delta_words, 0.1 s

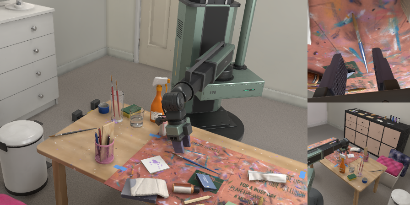R 154 734 1056, 27 95 -17, 55 -1 84, 40. Base. Camera 1225, 3 46 89, 100 -6 0

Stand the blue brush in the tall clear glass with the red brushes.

R right 3 up 2 away 2 tipnear 1 tipright 2 B500500500
